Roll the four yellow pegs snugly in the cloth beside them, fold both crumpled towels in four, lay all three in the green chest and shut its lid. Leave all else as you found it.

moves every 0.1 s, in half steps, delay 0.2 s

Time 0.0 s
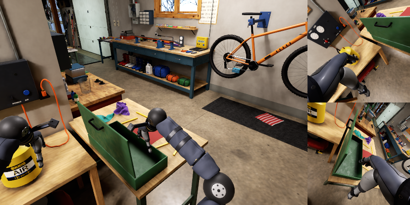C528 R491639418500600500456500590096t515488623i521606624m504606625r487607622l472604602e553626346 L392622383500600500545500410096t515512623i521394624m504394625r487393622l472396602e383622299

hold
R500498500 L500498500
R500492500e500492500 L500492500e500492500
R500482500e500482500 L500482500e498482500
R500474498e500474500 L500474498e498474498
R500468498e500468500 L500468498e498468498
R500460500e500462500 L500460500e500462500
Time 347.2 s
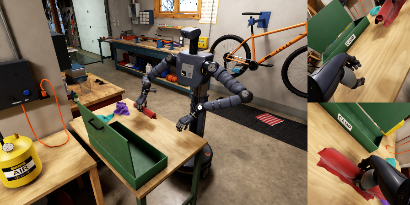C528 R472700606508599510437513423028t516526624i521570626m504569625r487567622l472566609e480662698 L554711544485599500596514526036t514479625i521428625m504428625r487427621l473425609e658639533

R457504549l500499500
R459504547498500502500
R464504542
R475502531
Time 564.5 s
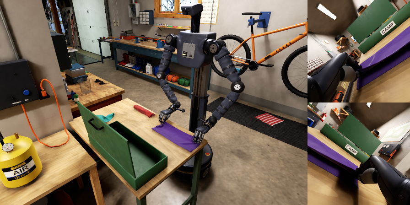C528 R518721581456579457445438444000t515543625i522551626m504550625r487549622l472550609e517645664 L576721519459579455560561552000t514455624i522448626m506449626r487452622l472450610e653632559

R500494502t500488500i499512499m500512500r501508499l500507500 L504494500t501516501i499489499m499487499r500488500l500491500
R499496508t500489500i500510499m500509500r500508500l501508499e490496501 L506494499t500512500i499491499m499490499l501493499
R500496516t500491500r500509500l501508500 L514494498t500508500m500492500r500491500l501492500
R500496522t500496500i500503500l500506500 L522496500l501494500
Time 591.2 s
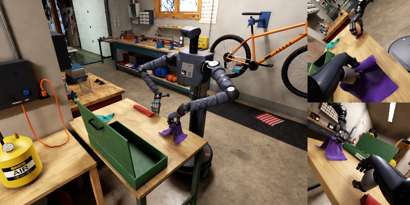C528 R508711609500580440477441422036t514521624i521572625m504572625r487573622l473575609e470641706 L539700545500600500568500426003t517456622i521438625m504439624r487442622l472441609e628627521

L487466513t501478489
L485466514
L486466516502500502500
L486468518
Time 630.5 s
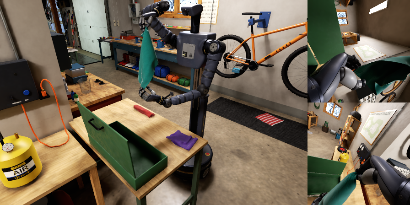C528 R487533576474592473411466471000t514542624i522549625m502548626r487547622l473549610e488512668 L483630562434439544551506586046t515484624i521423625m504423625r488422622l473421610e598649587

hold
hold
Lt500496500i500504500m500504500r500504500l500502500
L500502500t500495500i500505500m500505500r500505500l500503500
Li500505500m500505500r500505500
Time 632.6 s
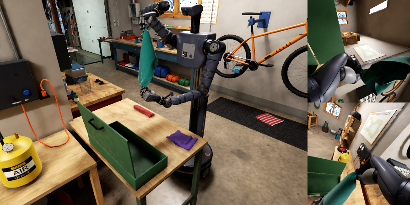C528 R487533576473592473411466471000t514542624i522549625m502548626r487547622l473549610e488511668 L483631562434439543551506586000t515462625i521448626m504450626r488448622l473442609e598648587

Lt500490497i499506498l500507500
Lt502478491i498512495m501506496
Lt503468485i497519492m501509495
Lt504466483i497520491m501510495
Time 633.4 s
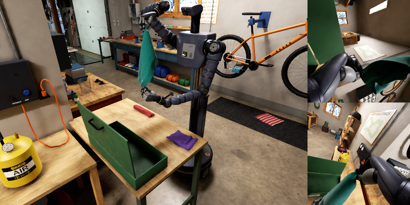C528 R487533576473592473411466471000t514542624i522549625m502548626r487547622l473549610e488511668 L483631562434439543551506586000t515458624i523448626m503455624r488453622l472451609e598648587

Li496521490
hold
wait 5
R497506506 L504498498500500498500
R491512513498498498500 L511494493497500494500
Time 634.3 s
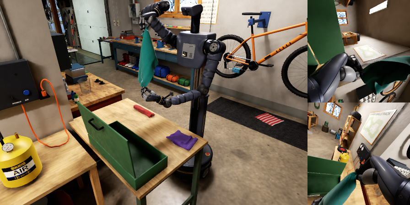C528 R487533576473592473411466471000t514542624i522549625m502548626r487547622l473549610e488511668 L483631562434439543551506586000t515457624i522448626m503455624r488453622l472451609e598648587

R480522522498496496500 L520492484493500489500
R473530529498494496500 L528488477488500485500
R468536536496494496500 L533486470484500484500
R466540538496494496500 L537484470484500482500
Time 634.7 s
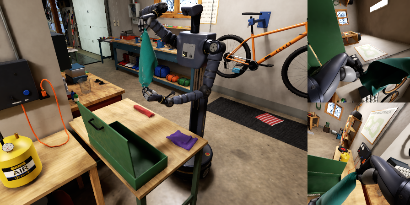C528 R483537580476593471411467469000t514542624i522548625m502548626r487547622l473549610e483515674 L486629559430446546551507586000t515457624i522448626m503455624r488453622l472451609e605649583

R466542538496494496500e470536558 L537482470484500480500
R468542536495492494500e474538557 L537480472484500480500
R469542534495492494500e474540555 L535480472484500480500
R469542532496492496500 L533480474484502480500
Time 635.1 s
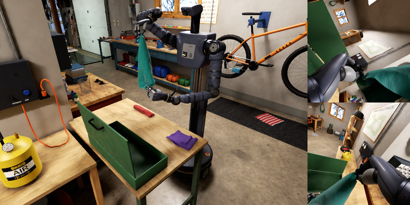C528 R476546588480592466412468466000t514542624i522548625m502548626r487547622l473549610e476523687 L494626553423463552552510585000t515457624i522447626m503455624r488453622l472451609e618647571

R471544531496494496500 L531480474484502480500
R473544529495494494500 L529480475484500480500
R477544527495492494500 L528478477484500480500
R479544524496492496500 L526478479484502480500
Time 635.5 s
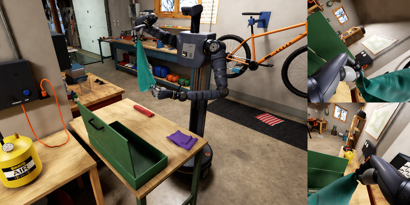C528 R470556594485591462412470462000t514542624i522548625m502548626r487547622l473549610e471533698 L501623547419482556554511583000t515457624i522447626m503455624r488453622l472451609e630639557

R478544523496494496500 L524476479484502480500
R480544522495494494500 L522476481484500480500
R482544520495492494500 L520476484484500480500
R484544518496492496500 L519476486484502480500
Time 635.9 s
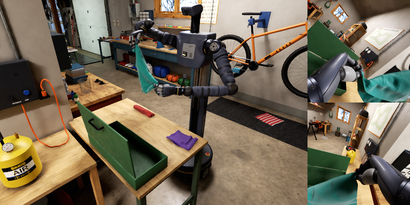C528 R465565599491590458414472458000t514542624i522548625m502548626r487547622l473549610e469543707 L506619543418502557557513581000t515456624i523447626m503455624r488453622l472451609e638626543

R486544516496494496500e504530534 L517476486484502480500i496522490
R487544513495492494500e505530532 L515476488484500480500
R491546509495492494500e505528526 L513474491484500480500t504471485
R493546507496494496500 L511474493483500478500
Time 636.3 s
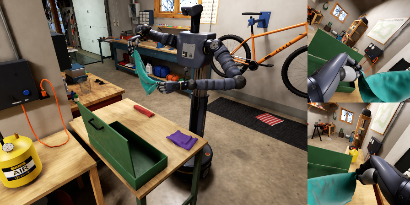C528 R462576603497589454416473454000t513542624i522548625m502548626r487547622l473549610e470550715 L510614540420523556559514579000t515455624i523446627m503455624r488453622l472451609e642608531

R495546507496494496500 L508474495483500478500
R496546504495492494500 L504474496484502480500
R498548502495494490500 L502474498482502480500
R498548500493494489500 L500474500482500480500
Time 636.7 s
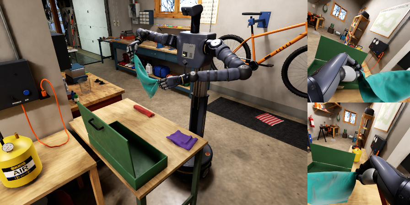C528 R461586603503587452417475450000t513542624i522548625m502548626r487547622l473549610e470556719 L511609538425542552562514577000t515454624i523446627m503455624r488453622l472451609e642588524

R498546498493494489500 L500472502480498482500e485438490
R498544498495496490500 L498474502480498484500e483448492
R502528500497498494500 L500482502489498489500
R502510500 L500494502
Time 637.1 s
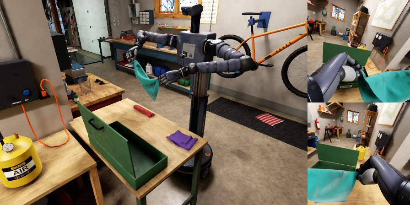C528 R461596603511585448417479448000t513542624i522548625m502548626r487547622l473549610e471560722 L511604538431558544562517576000t515454624i523446627m503455624r488453622l472451609e639575521

hold
hold
hold
hold
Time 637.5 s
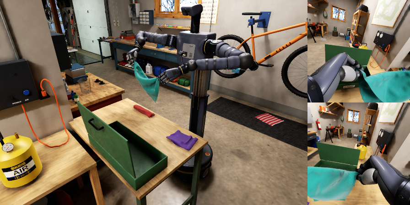C528 R462596603511585448417479448000t513542624i522548625m502548626r487547622l473549610e471561722 L512604538432558544562516577000t515454624i523446627m503455624r488453622l472451609e638574521

hold
hold
R500520498497498494500 L500488502491500493500
R501540494495496490500 L498476502482498486500
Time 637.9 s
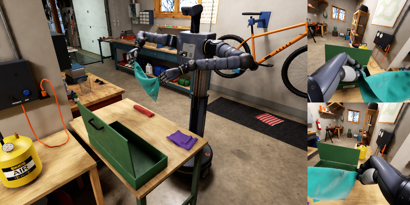C528 R462596603512585448417479448000t513542624i522548625m502548626r487547622l473549610e471561722 L511604538432559543562516576000t515454624i523446627m503455624r488453622l472451609e638574521

R501550494493494489500 L496470504480498482500
R501550494493494489500 L497470506480498482500
R501550494493496489500 L497470506480498482500
R505550489495496489500 L496470504480498482500
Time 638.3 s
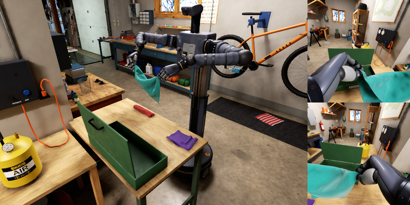C528 R462606601520581445418483446000t513542624i522548625m502549626r487547622l473549610e470565722 L511599538438571534563519575000t515454624i523446627m503455624r488453622l472451609e635566520

R507550487495494489500 L496468504480498482500e470452501
R508550485493494489500e492510485 L494468505480496482500e466454502
R508550483493496489500e492512481 L493468507480496482500e462456504
R508548483495496490500 L491468511480498482500
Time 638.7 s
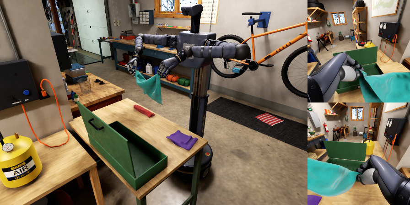C528 R464618598530576442419488443000t513542624i522548625m502549626r487547622l473549610e469568719 L511592539450584520565522573000t516454624i523445627m503455624r488453622l472451609e628557520

R508550483495496489500 L491466511480498482500
R512550481493494489500 L491466511482498482500
R514552478493494489500 L489466513482498482500
R515552474495496489500 L489466513480498482500
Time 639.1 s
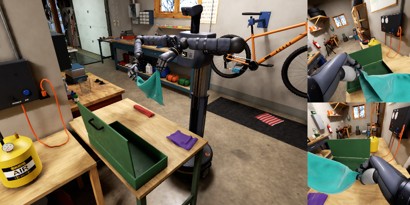C528 R466627594537571440420492441000t513542624i522548625m502549626r487547622l473549610e467573715 L509586541460591508566523571000t515454623i523445627m503455624r488453622l472451609e620548522

R515552472495496489500 L488466515480498484500
R517552472495496490500 L486466516480498484500
R519552472493496491500 L484466518480498482500
R521552470493496489500 L482464518480496482500
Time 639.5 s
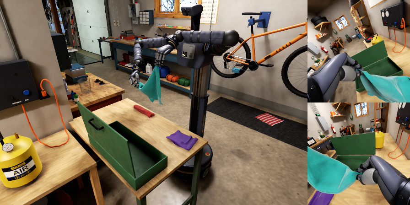C528 R470639588545565439422496438000t513542624i522548625m502549626r487547622l473549610e466582708 L507579543472596494568525569000t515453623i523445627m503455624r488453622l472451609e610539526

R521550470495496489500 L482466520482496484500e453454533
R519544472495496490500 L484470520484498486500e459458533
R514530478495496494500 L487478513487500489500
R511518487498498496500 L493488507491500495500
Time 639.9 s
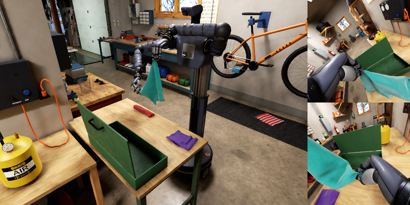C528 R475649582552559438424500435000t513542624i522548625m502549626r487547622l473549610e466593702 L504572547484597480570525567000t516453623i523445627m503455624r488453622l472451609e600530532

R505508493 L498496502
L502498500
hold
hold
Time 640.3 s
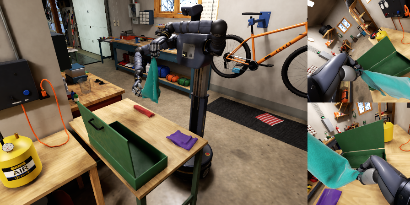C528 R476652580554557438425500434000t513542624i522548625m502549626r487547622l473549610e467596700 L503570548486596476570526566000t516453623i523445627m503455624r488453622l472451609e597528534

hold
hold
hold
hold
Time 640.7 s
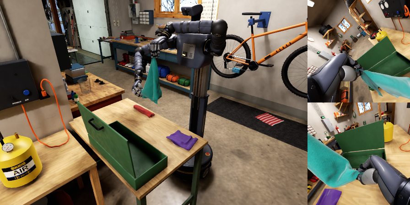C528 R476652580554557438424500434000t513542624i522548625m502549626r487547622l473549610e467596700 L503570548486596476570526566000t516453623i523445627m503455624r488453622l472451609e598528534

R502500500
L500500500500500498500
hold
hold
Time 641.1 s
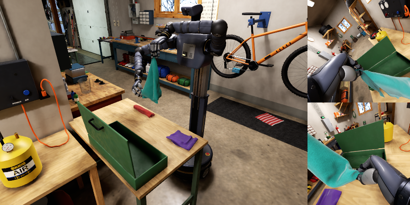C528 R476652580554557438424500434000t513542624i522548625m502549626r487547622l473549610e467596700 L503570547486596476571526566000t516453623i523445627m503455624r488453622l472451609e597528534

hold
hold
hold
hold
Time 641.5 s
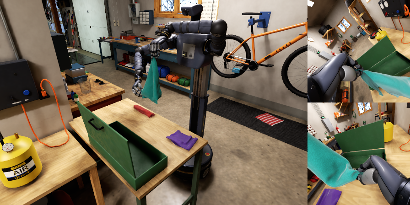C528 R476652580554557438424500434000t513542624i522548625m502549626r487547622l473549610e467596700 L503570548487596476571526566000t516453623i523445627m503455624r488453622l472451609e597528534

hold
hold
hold
hold
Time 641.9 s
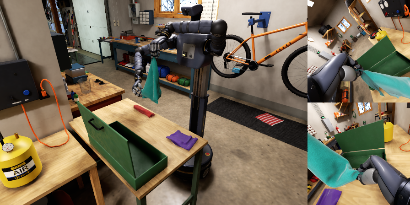C528 R476652580554557438424500434000t513542624i522548625m502549626r487547622l473549610e467596700 L503570548487596476571526566000t516453623i523445627m503455624r488453622l472451609e597528534

hold
hold
hold
hold
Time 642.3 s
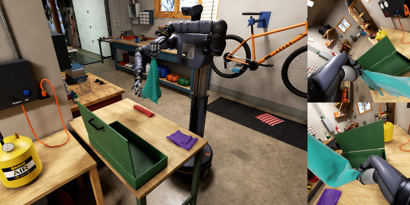C528 R476652580554557438425500434000t513542624i522548625m502549626r487547622l473549610e467596700 L503570548487596476571526566000t516453623i523445627m503455624r488453622l472451609e597528534

hold
R504504496 L498498502502498500500
R509508489498500498500 L495494507
R517516476496500496500 L485488512504496500500
R525524467493502495500 L479484514504492498500
R526528465493502495500 L477482515506492497500
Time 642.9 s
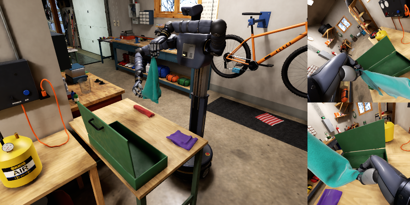C528 R478653577555556437425500434000t513542624i522548625m502549626r487547622l473549610e468600698 L501569549487597478570525568000t516453623i523445627m503455624r488453622l472451609e595527535

R525526467493500495500 L478484517506492497500
R521518474496500496500 L483488512
R514512482 L491492507502496500500
R507504491498500500500
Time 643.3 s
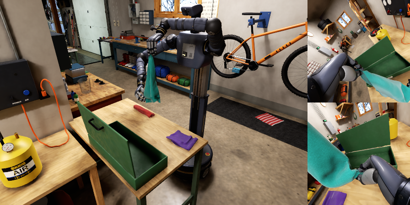C528 R484659570557551435424500435000t513542624i522548625m502549626r487547622l473549610e472610693 L496566552491598481566521572000t515453623i524445627m503455624r488453622l472451609e589525539

L500498502
hold
hold
hold
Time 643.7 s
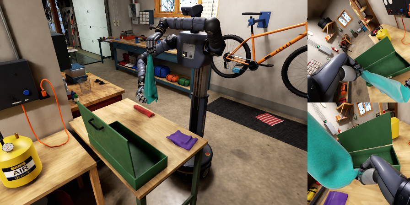C528 R484659569556550435424500434000t513542624i522548625m502549626r487547622l473549610e473611692 L496565552491598481565520573000t515453623i524445627m503455624r488453622l472451609e588525540

hold
R496500504500500498500
R493500509t505524488i497488494m503494495r500503500l499503500
Rt503505496i499505501m502506499r500510500l498512501 L502498500
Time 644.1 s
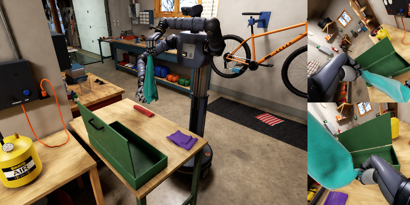C528 R484659570557550435424500435000t513542624i522548625m502549626r487547622l473549610e473611693 L496565552490598481565520573000t515453623i524445627m503455624r488453622l472451609e588525540

Rt502485500i501516500m502517499r499519500l499518501
Rt503480501i501519500r500519500l500518500
Rt502479501i501518499m501514499l501511499
Rt500491501i500509500m500508500r501507500l502506499
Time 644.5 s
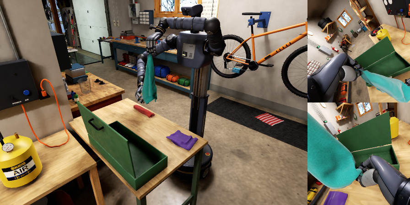C528 R483659570557550435424500434015t515532624i521562625m504563625r487564622l471566611e472611693 L496565553491598481565520573000t515453623i524445627m503455624r488453622l472451609e588525540

Rt500498500m500504500l501504499 L500500500
Ri500499500r500501500
Rt500501500i500499500l500501500
hold
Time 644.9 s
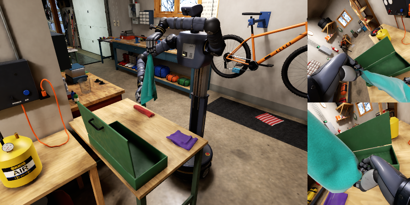C528 R483659570557550435424500434032t515523624i521571625m504570625r487571622l473572609e472611693 L496565552490598481565520573000t515453623i524445627m503455624r488453622l472451609e588525540

hold
hold
hold
hold
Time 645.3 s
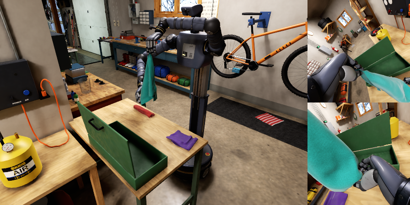C528 R483659570557550435424500434032t515523624i521570625m504570625r487571622l473572609e472611693 L496565552490598481565520573000t515453623i524445627m503455624r488453622l472451609e588525540

hold
hold
hold
hold
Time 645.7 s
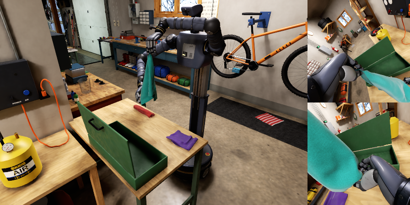C528 R483659570557550435424500434032t515523624i521570625m504570625r487571622l473572609e472611693 L496565552491598481565520573000t515453623i524445627m503455624r488453622l472451609e588525540

R499498506500502500500r500501500l500501500 L500498500
R496496515498506498500t500498500i500502500m500502500r500502500l500502500 L500496500500496500500
R491494529494508497500 L498494502502492500500
R486490542491512495500t500496500i500504500m500504500r500503500l500503500 L497492506502490500500
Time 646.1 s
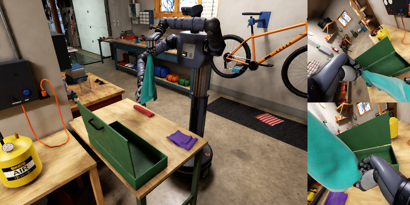C528 R483659572555549432423500437033t515523624i521571625m504571625r487572622l473574609e473612695 L496565552491598481564520574000t516453623i524445627m503455624r488453622l472451609e588525540

R485486548491514493500l500503500 L495490507502488500500
R487486550491514493500t500496500i500504500m500504500r500504500l500504500 L494490505502484500500
R491486545489516493500 L492490505502484500500
R494488541489516493500t500497500i500503500m500503500r500504500l500503500 L494490503502486500500e486488520
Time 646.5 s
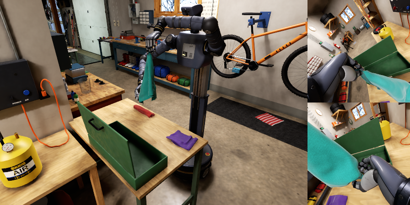C528 R480656581551543425417500444040t515519624i521574625m504575625r487575622l473577610e480617707 L495563553493598482557519580000t516453623i524445627m503455624r488453622l472451609e585524543

R502488534489516495500 L494490501502486502500
R507488527489516495500 L496490502504484502500
R512488521491518495500e559540528 L496490502504484500500
R514486519492518497500e563540521 L494490503502486500500
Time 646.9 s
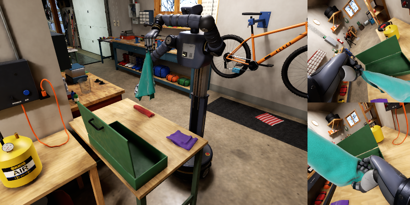C528 R479653588543534417411500454046t515517624i521577625m504577625r487578622l473580610e491625717 L494561554494598484548517586000t516453623i523445627m503455624r488453622l472451609e581522547

R516486516490520499500e572544518 L492490503502486500500
R516488518492520499500e578544514 L494490503502484500500
R516488518492518499500 L496490502502484500500
R516488516490518499500 L496490504502486502500
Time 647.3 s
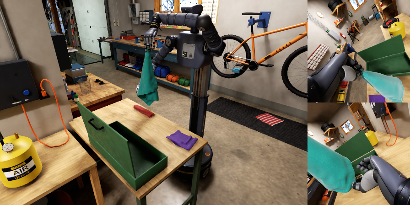C528 R482649593529528409405499469046t515516624i521577625m504578625r487579622l473580610e506633722 L492559555496599485536515592000t516453623i523445627m503455624r488453622l472451609e577521550

R516488516490520499500 L494490503504486502500
R518488516492520497500 L494490503504484500500
R518486516492520497500 L494490503502484500500
R516486516492520499500 L494490503502486500500
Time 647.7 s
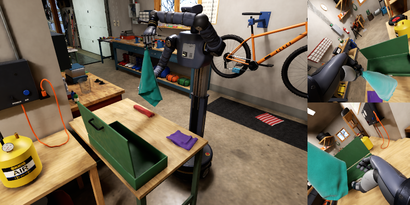C528 R485646596516521404401498483046t515516624i521577625m504578625r487579622l473580610e525641722 L491557555498599487526513596000t516453623i524445627m503455624r488453622l472451609e574521554

R518488514492518499500 L494490503502486500500
R520488514492518499500 L494490505502486500500
R520488514490520499500 L494490503502484502500
R518488514490520499500 L494490503502484502500
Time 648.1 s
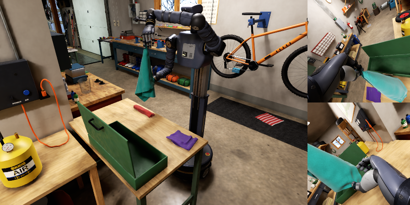C528 R488643600502516401400498498046t515516624i521577625m504578625r487579622l473580610e545645719 L490555556499599489516511598000t516453623i524445627m503455624r488453622l472451609e570521558

R517488512492518499500 L496492502504486500500
R515490510494516499500 L496492502502488500500
R509494509496512498500 L496494500502492500500
R505496506496506498500 L496496500500496500500
